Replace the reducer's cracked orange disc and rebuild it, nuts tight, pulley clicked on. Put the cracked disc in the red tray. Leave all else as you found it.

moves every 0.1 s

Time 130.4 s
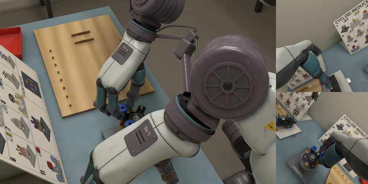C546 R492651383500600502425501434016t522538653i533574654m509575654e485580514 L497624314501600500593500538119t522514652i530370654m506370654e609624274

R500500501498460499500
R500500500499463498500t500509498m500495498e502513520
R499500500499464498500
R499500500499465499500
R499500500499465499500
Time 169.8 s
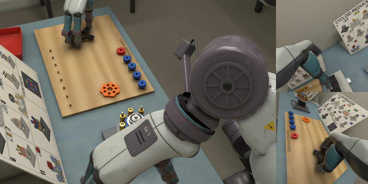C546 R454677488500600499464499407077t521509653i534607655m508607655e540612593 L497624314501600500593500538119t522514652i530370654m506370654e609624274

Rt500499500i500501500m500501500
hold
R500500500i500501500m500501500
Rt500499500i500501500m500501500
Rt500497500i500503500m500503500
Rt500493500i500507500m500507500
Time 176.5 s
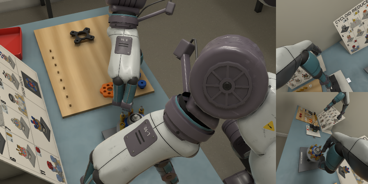C546 R495652387499600493487492401006t524539633i527577635m509554593e488590531 L497624314501600500593499538119t522514652i530370654m506370654e609624274

R508501481e494494479
R506500485499499500500
R504501490
R502500494
hold
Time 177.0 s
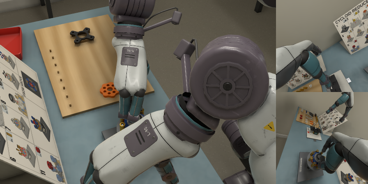C546 R498653380499600492489492401006t524539633i527577635m509554593e486588523 L497624314501600500593499538119t522514652i530370654m506370654e609625274

R501500499
hold
hold
R500506500
R500511500
R500513500
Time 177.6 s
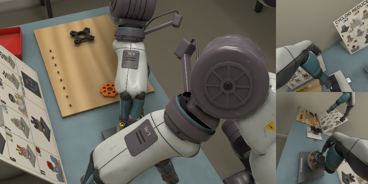C546 R498654380499600492489492401006t524539633i527577635m509554593e486590523 L497624314501600500593500538119t522514652i530370654m506370654e609625274

R500510500
hold
hold
R500500500
Rt500504500i500496500
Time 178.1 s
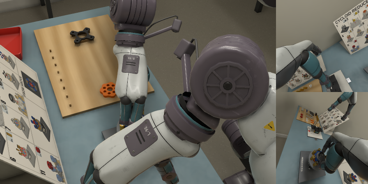C546 R499657380499600491489491401006t524539633i527577635m509554593e485591523 L497624314501600500593500538119t522514652i530370654m506370654e609625274

Rt500505500i500495500
Ri500495500
Rt500503500i501495500
Rt500503500i501495500
Rt500498500i501495500
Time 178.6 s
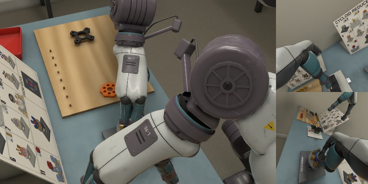C546 R499657380499600491489491401000t524544633i527570636m509554593e485591523 L497624314501600500593500538119t522514652i530370654m506370654e609625274

Rt500500499i500498499
Rt501505497i501496496m500500497
Rt501510495i501493495m500499496
Rt501507497i501495497
Rt501505498i501496498m500500496
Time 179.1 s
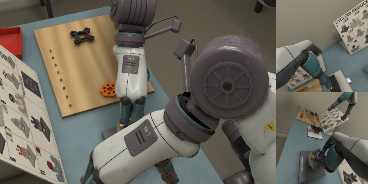C546 R498657380499600491489491401000t524545632i528568634m509554589e485591523 L497624314501600500593499538119t522514652i530370654m506370654e609625274

Rm500500496
Rt501506498i501495498m500500496
Rm500500496
Rm500500496
Rt501507497i501494497m500500496
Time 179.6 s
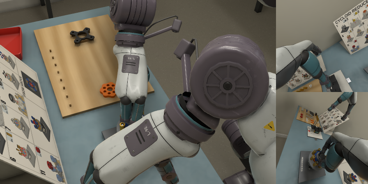C546 R498657380499600491489491401000t524545633i528568635m509554583e485591523 L497624314501600500593500538119t522514652i530370654m506370654e609625274

Ri501493497m500501497
R500499500m500501498
R500496500t501508497m500501498
R500493500i501492496m500501499
R500491500
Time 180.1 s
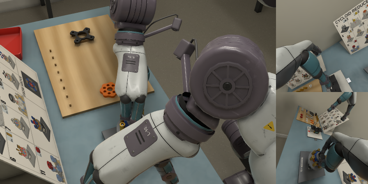C546 R498656380499600491489491401000t524546633i528568636m509555579e485591523 L497624314501600500593499538119t522514652i530370654m506370654e609625274

R500491500t501509496
R500491500i501491495e501494501
R500489500t502511495i502490494e502490501
R500484500i502489494
R501485500
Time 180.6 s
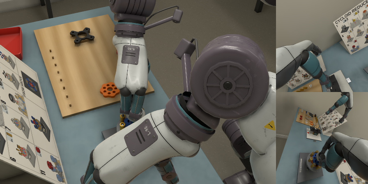C546 R499651380499600492488492401000t524546633i528568636m509556579e486587523 L497625314501600500593499538119t522514652i530370654m506370654e609625274

R499483499
R500490500
hold
hold
hold
